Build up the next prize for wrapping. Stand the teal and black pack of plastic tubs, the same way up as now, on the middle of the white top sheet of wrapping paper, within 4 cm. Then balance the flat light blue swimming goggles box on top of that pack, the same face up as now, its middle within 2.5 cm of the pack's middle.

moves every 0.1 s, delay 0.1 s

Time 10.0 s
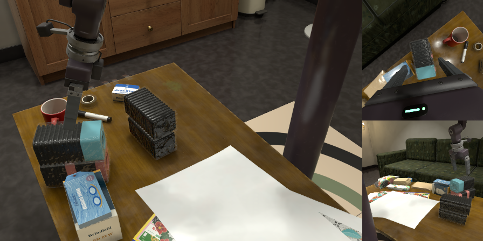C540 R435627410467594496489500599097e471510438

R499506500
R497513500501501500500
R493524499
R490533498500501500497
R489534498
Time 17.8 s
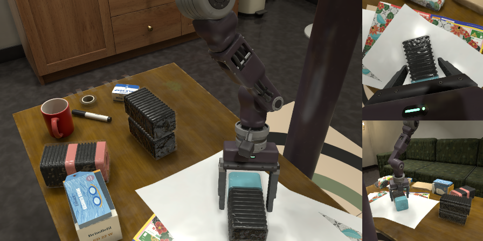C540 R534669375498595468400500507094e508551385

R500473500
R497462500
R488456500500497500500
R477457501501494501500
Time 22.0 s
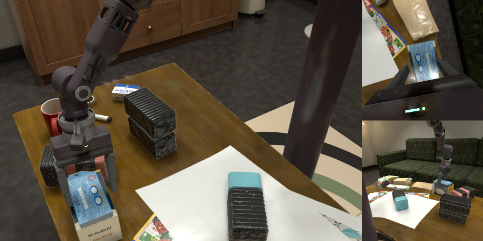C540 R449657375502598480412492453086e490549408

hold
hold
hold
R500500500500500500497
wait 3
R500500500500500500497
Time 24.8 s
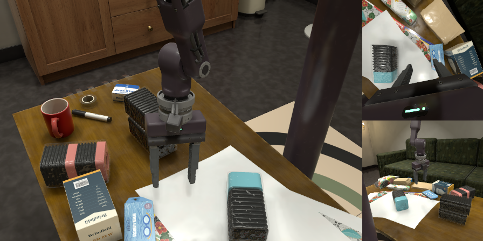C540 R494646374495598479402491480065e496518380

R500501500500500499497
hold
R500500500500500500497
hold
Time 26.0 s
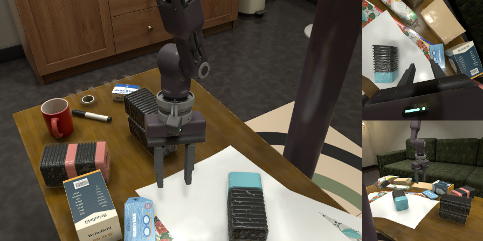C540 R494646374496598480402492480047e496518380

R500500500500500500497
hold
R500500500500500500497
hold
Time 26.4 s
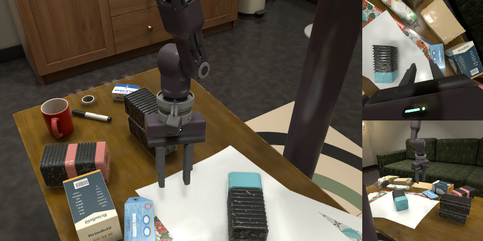C540 R494646374496598480402492480041e496518380

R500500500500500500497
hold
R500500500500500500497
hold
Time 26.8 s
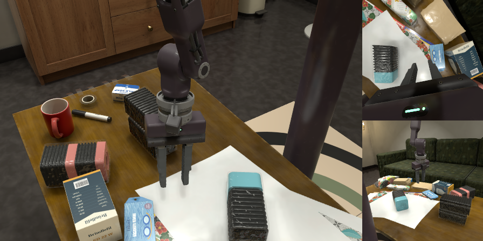C540 R494646374496598480402492480035e496518380

R500500500500500500540
R500500500500500500540
R500500500500500500540
R500500500500500500540
R500500500500500500540
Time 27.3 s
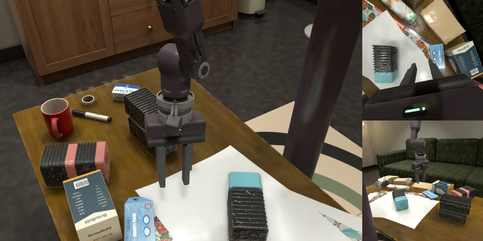C540 R494646374496598480402492480038e496518380

R500500500500500500526
hold
hold
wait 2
R499505501500500500524
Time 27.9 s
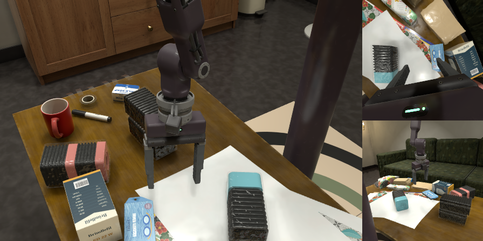C540 R494646374496598480402492480086e496518380

R497511503
R493521505500501499500
R490530506500503498500
R490538508500504497500
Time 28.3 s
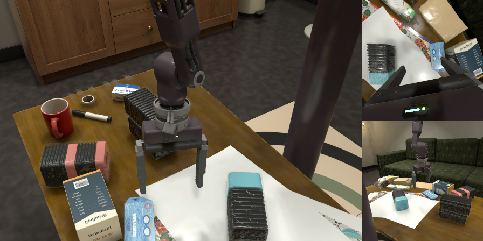C540 R492652376497598480402493481110e495523382

R490542508499503497500
R491541507499503498500
R493536505499503499500
R496527503
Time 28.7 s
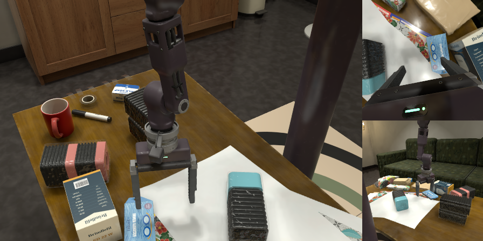C540 R488670378500598479401497486110e494540392

R499516501
R500510500500500500500
R500507500
hold
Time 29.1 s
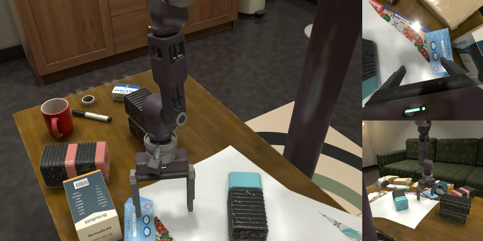C540 R487677379500598479401497487110e497549397

hold
hold
R502502500
R503502501
R504501501
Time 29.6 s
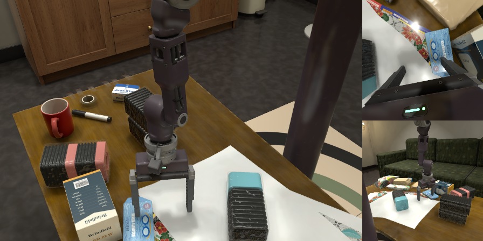C540 R487677379499598479401496487110e497550396

R506501503
R508501506
R509501508
R510501508
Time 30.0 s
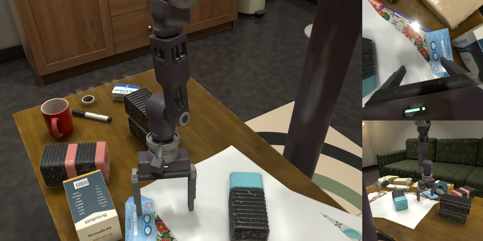C540 R488677380499598479401496487110e497549396

R509501507
R506501505
R504501503
R503501502
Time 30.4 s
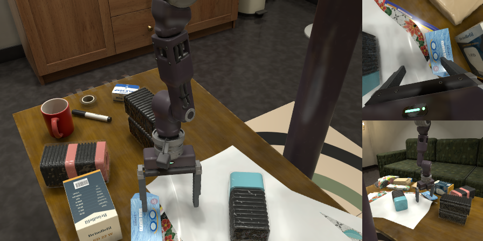C540 R491677383499598479401496487110e497549396

hold
hold
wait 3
R500496500
R496491500501501498500
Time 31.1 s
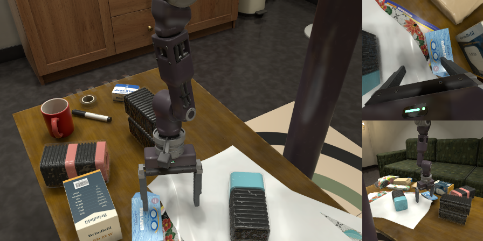C540 R491677383499598479401497487110e497549396

R483491500501502498500
R472495501501502498500
R474498501501502498500
R483500501
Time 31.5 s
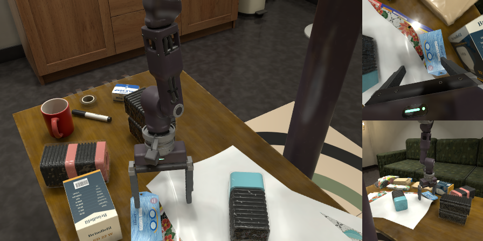C540 R485674383501598480401499489110e493546399

R492500500
R497500500
R499500500
hold
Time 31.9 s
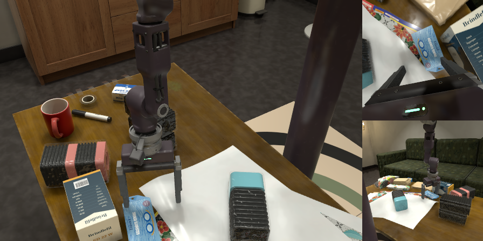C540 R480674383502598481401500490110e491547402

hold
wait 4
R498500500500503500500
R496500501500506499500
R495500502500510498500
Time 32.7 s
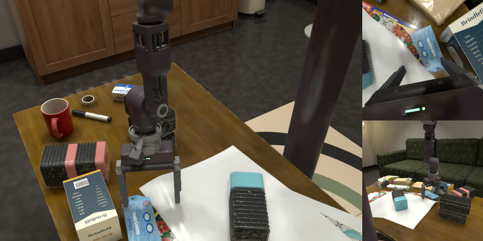C540 R480674383502598481400500493110e491547402

R493500503500514498500
R492501503501517497500
R493502503501518497500
R495503502501516498500
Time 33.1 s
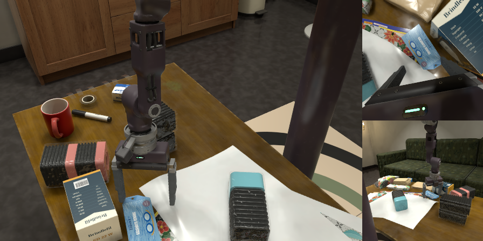C540 R477674384501598481401504514110e491548404

R496504502501512499500
R495506503501506500500e500505506
R498507501500502500500e499505510
R504505497499500499500
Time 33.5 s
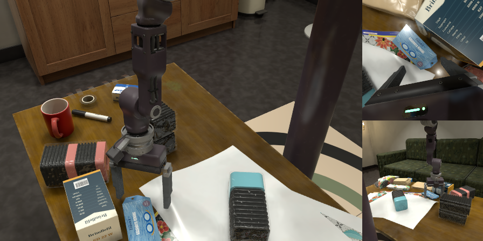C540 R474676386500598483404505529110e492550405

R506502499
R506501501
R507502501
R507502502
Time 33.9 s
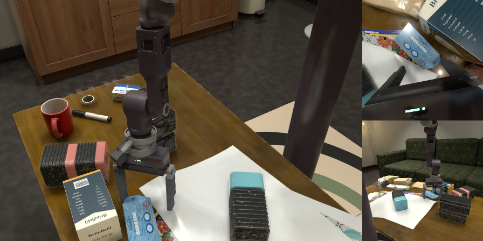C540 R477677386501598482404506529110e492551406

R506502502
R504501501
hold
R501500500
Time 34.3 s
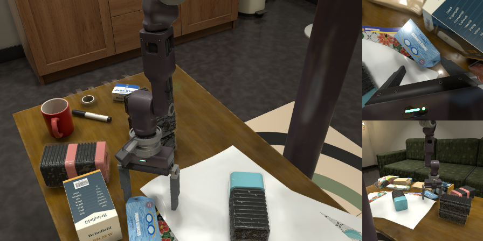C540 R479678386501598482404506528110e493551404

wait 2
R500500500500500500496
R500500500500501499491
hold
R501500500501501499492
hold
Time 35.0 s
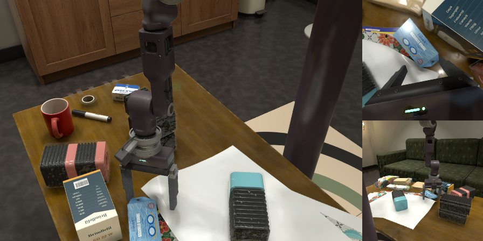C540 R479678386501598482405507529101e493551404

R500499500500501499493
R500499501500501498500
R501499501501501498495
hold
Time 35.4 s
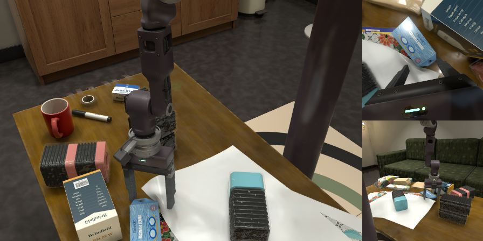C540 R479678386503598482405508531087e492551406

R501500500501500499496
hold
R500500500500501499500
hold
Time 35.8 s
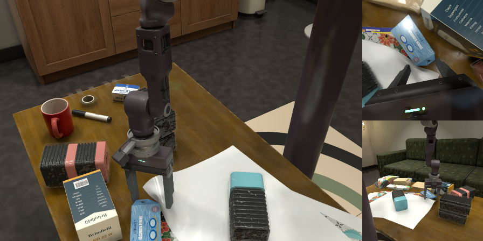C540 R480677386504599484405509531078e492551406

R500500500500500500500
hold
hold
hold
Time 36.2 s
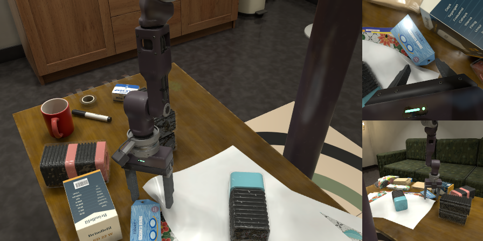C540 R480677386505599484406510532078e492551407

R500497500500500500532
R500494500
R500490500
R501486499500501500500
R506482496500506499500
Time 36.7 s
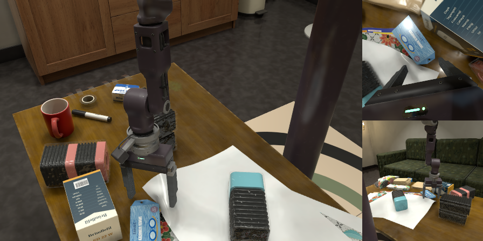C540 R480675386504599484406510532108e491548405

R510480493500512498500
R515484490499516497500
R519491488499518497500
R521496486500519497500
